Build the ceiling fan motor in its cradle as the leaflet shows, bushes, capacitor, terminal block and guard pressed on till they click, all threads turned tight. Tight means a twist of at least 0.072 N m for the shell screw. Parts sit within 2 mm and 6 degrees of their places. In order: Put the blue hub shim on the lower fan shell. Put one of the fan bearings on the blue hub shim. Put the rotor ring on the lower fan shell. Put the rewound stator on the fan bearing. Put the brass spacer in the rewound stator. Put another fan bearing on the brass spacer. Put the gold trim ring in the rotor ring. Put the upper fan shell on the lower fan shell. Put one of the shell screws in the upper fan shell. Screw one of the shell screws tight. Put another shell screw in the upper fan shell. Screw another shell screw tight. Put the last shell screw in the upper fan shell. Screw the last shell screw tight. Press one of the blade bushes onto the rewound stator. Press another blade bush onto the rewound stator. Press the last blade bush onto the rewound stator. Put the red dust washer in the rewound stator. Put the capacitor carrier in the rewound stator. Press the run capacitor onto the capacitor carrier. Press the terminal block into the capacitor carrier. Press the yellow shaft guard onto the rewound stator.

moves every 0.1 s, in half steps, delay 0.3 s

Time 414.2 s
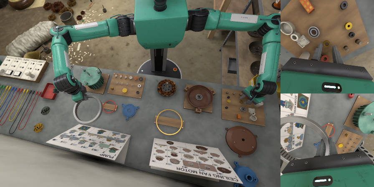C567 R398687325499600502465498594013e362645411 L655748332500600500445500584031e672668421

R634480505496462495500e546470444
R636484504496462495500e549472445
R635488507496462495500e554474443
R635492507496460495500e564476439
R635494507496460495500e569480437
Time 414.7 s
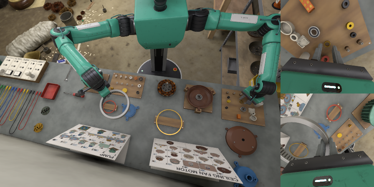C567 R437682327498600501431498572013e375635395 L655749332500600500445500584031e672669420

R635498507498462494500e575484436
R632502506498462494500e580488437
R633506508498462494500e585494439
R633508508498462494500e590498441
R631514509498460494500e596504443
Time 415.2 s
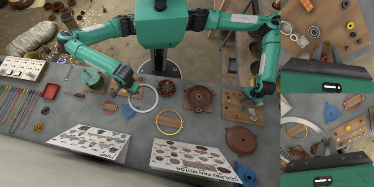C567 R473683329498600500410498543013e395629379 L655749332500600500445500584031e672669421

R633518508498460494500e599510446
R631524509500462494500e603516451
R629528508500462494500e605522457
R627534508500462494500e605530461
R625540509500460494500e607534467
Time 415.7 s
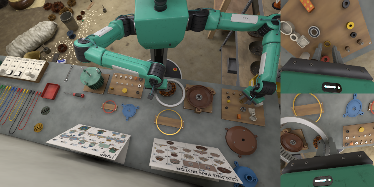C567 R509689330497600500400497507013e423629364 L655749332500600500445500584031e672669421

R620546509500460494500e607542471
R616556508500460494500e605552476
R612568508501462493500e601558482
R601582508501468493500e594564487
R588592509501476493500e585570491
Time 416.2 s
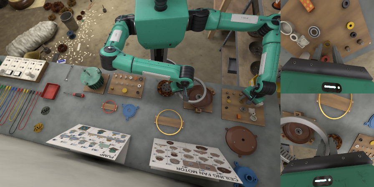C567 R541702332497600499404497471013e452638356 L655749332500600500445500584031e672669421

R568604509500484494500e569576493
R548614506e554578495
R526596506502498495500e533564497
R511552506
R502516506
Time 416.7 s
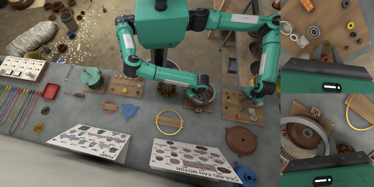C567 R562730332497600498412497453013e474655354 L655749332500600500445500584031e672669421

R500500504
hold
R502494504504500494500
hold
hold
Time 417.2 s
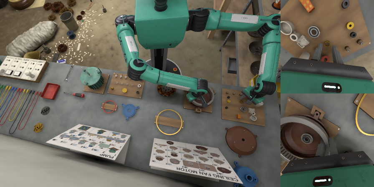C567 R564738333498600498412497453013e476660354 L655749332500600500445500584031e672669421

R497492503501500493500
hold
L496494502
hold
L497496503
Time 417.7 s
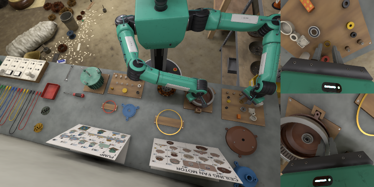C567 R564738333500600499412499453013e475660354 L655749332500600500445500584031e672669421

hold
hold
R480484489 L478480505500498500500
R458476472 L454464508
R438474459 L424460510500496500500
R426480453 L401466513500494500469
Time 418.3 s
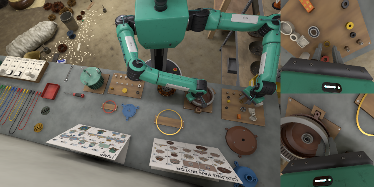C567 R563737332500600499412499453013e474660354 L653747333500600500445500583031e672668421

R422488448 L394474516500492500500e491488473
R422492448 L394478516500492500500e488484466
R428492452 L394482516500494500500e486486460
R434490456 L393486518500494500500e480484452
R449490467 L392488516501494502500
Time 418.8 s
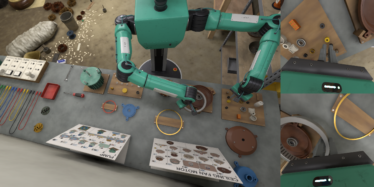C567 R545734319500600499412500453013e461658352 L631740335500600500441500580000e671667418

R465490478 L392490516501494502500
R483492490 L392494516500494500500
L394500516500494500500
L397512517501494502500e458490431
R500492504 L407524515e455492432
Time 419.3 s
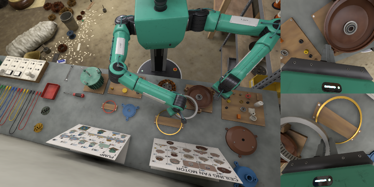C567 R531734309500600499412499453013e450659351 L599737339500600500435500576000e664662402

L444528510e468504455
L481524506
L499512503
hold
L499498503
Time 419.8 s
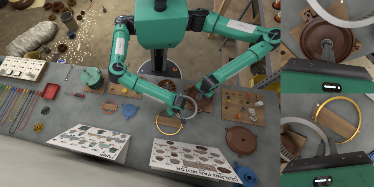C567 R531734309500600499412499453013e450659351 L580743341500600501433500575000e655661389

hold
hold
hold
L499498503
R498492505
L499498503
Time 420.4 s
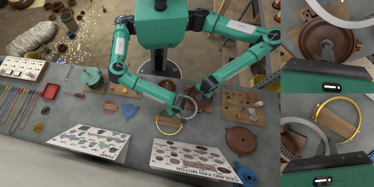C567 R531734309500600499412499453013e450659351 L581744341500600500434499575000e655662389

hold
hold
L498506501497498499500
R499492503 L498514501
L499512503
L499506503
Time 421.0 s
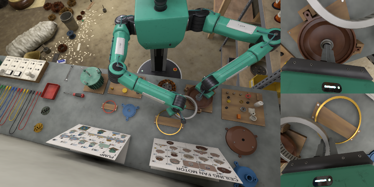C567 R531734309500600499412499453013e449659351 L581745341500600500433500574000e655662389

L499504503
L499504503
L499504503
L498502501
L496500502
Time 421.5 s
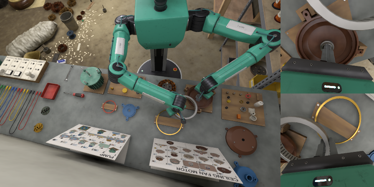C567 R531734309500600499412499453013e449659351 L581748341500600499433500574000e655663388

hold
L499498503
hold
L499496503
L499488503
L503478501
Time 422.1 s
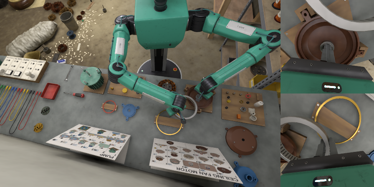C567 R531734309500600499412499453013e449659351 L581748341500600499433500574000e655664388

L533468497
L569464493
L590472493
L596482491500500500531e536502561
L597490488e529500555
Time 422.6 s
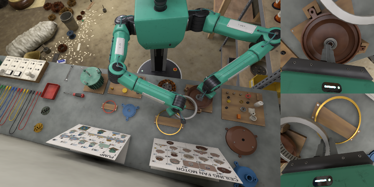C567 R531734309500600499412499453013e449659351 L589743340500600499433500574000e660663395

L597496488
L598498490499498498500
L598500490
L598502490500498500500
L596504491
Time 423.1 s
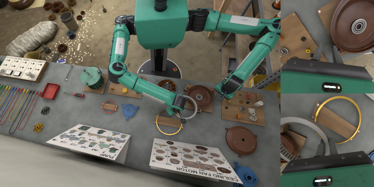C567 R531734309500600499412499453013e449659351 L616741337499600499432500574031e668665411

L596508491
L595512489e504500516
L585514491
L570516493499498498500
L549520497
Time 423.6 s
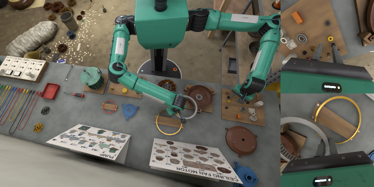C567 R531734309500600499412499453013e449659351 L643744334499600500432499573031e672667420

L528518499
L511508500
hold
hold
hold
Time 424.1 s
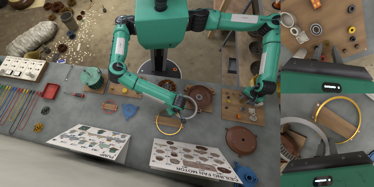C567 R531734309500600499412499453013e449659351 L655749332499600500431500573031e672668421

hold
hold
L496496502
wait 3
R520486518
R542482534
R566484551
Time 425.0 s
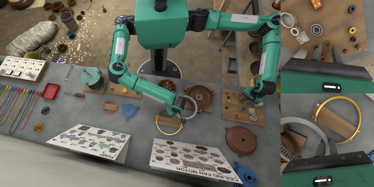C567 R531734309500600499412499453013e449659351 L655748332499600500431500573031e672668421

R580492562
R584500567
R583504565
R580512562
R573518556504498494500
